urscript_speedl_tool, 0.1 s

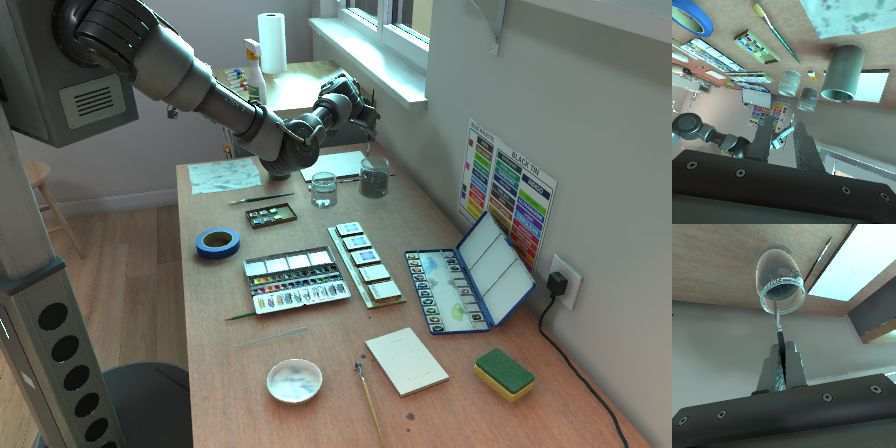R 97 567 1395, 43 74 52, -75 -4 67, 6. L -357 564 1505, 79 47 -40, 41 9 91, 26. Base. Camera 786, 0 53 85, 100 0 0

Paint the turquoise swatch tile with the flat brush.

speedl(in_tool([0.155, -0.109, -0.141, -0.22, 0.05, 0.09]), a=5) # right
rq_move(255) # right
speedl(in_tool([0.000, 0.000, 0.000, 0.00, 0.00, 0.00]), a=5) # left
rq_move(194) # left
set_base([0.000, 0.000, 0.00])
